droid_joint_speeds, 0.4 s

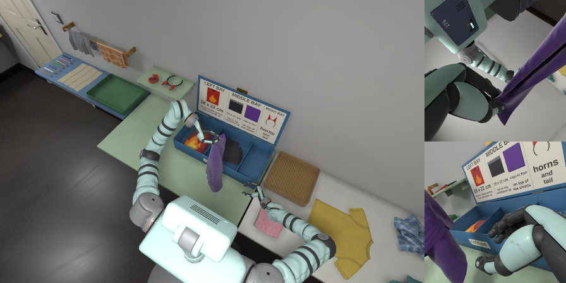R joints 61 45 -103 90 62 33 68, 432 -14 203, -24 93 -30, 96 26 4, 32, tips 13 17 105, 18 61 105, 4 61 105. L joints 50 48 0 102 159 -109 -88, 421 160 576, 51 -82 -26, 86 47 20, 0, tips 11 -39 102, 18 -44 105, 2 -43 104. Torso joints 403. Base. Camera -79 -102 1385, 48 28 -83, 51 -86 1

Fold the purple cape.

[0.01, -0.05, -0.03, -0.05, -0.02, 0.05, 0.12, 0.61, 0.000, 0.000, 0.000, 0.000, 0.000, 0.000, 0.000, 0.000, 0.000, 0.04, -0.04, -0.05, -0.08, 0.12, -0.09, -0.07, 1.00, 0.000, 0.000, 0.000, 0.000, 0.000, 0.000, 0.000, 0.000, 0.000, 0.000, 0.000, 0.000, 0.000]
